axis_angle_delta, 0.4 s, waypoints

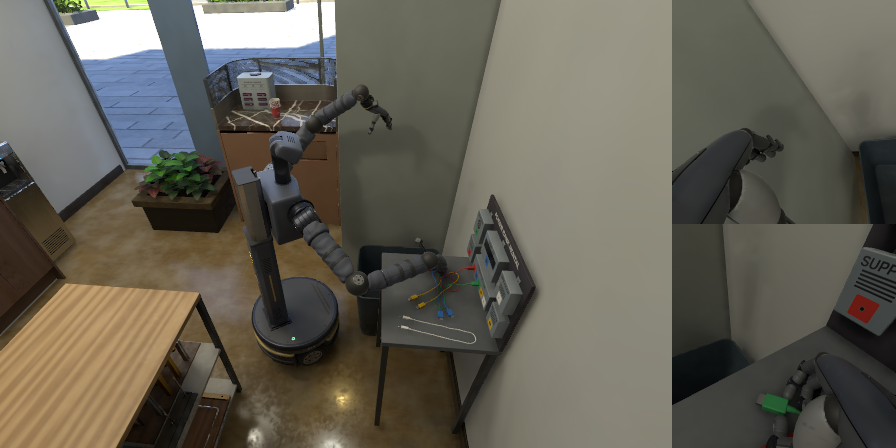R 559 -474 -3, 1 42 -91, 100 -2 0, 10, tips 18 28 106, 18 61 108, 6 44 75, -10 40 66, -21 39 59. L 604 84 449, 0 0 -100, -100 0 0, 96, tips 15 12 123, 21 -106 124, 4 -106 125, -13 -107 122, -28 -104 102. Base. Camera -273 -1276 1142, 32 71 -63, 90 -43 -3

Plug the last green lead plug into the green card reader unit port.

right position: 0.0 0.0 -0.1; rotation: 0.62 0.76 0.20 0.1; gripper: 0.4; thumb: 0.0 0.4 0.0; index: 0.0 -0.5 -0.1; middle: 0.0 0.0 -0.1; ring: 0.0 0.0 -0.1; little: 0.0 0.0 0.0
left position: 0.1 0.0 0.0
base: 0.0 0.0 0.0
